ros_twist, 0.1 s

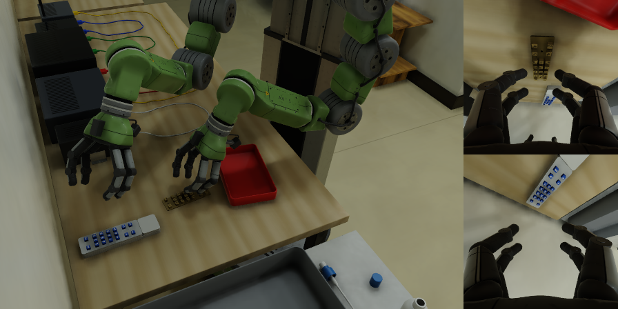R 639 -14 937, 59 19 -79, -26 96 4, 69, tips 19 -43 146, 18 42 146, -18 43 146, -18 -42 146. L 434 38 837, 47 -16 -87, 31 95 0, 43, tips 19 30 146, 18 -30 146, -18 -29 146, -18 30 146. Base. Camera 920 558 1555, -58 -47 -66, -66 75 4

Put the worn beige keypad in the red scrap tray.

right_twist: {linear: {x: -0.003, y: -0.004, z: 0.019}, angular: {x: -0.01, y: -0.10, z: 0.06}}
right_gripper: {position: 0.069}
right_thumb: {thumb_x: 0.000, thumb_y: 0.000, thumb_z: 0.000}
right_index: {index_x: 0.000, index_y: 0.000, index_z: 0.000}
right_middle: {middle_x: 0.000, middle_y: 0.000, middle_z: 0.000}
right_ring: {ring_x: 0.000, ring_y: 0.000, ring_z: 0.000}
left_twist: {linear: {x: 0.000, y: 0.000, z: 0.000}, angular: {x: 0.00, y: 0.00, z: 0.00}}
left_gripper: {position: 0.043}
left_thumb: {thumb_x: 0.000, thumb_y: 0.000, thumb_z: 0.000}
left_index: {index_x: 0.000, index_y: 0.000, index_z: 0.000}
left_middle: {middle_x: 0.000, middle_y: 0.000, middle_z: 0.000}
left_ring: {ring_x: 0.000, ring_y: 0.000, ring_z: 0.000}
cmd_vel: {linear: {x: 0.000, y: 0.000}, angular: {z: 0.00}}
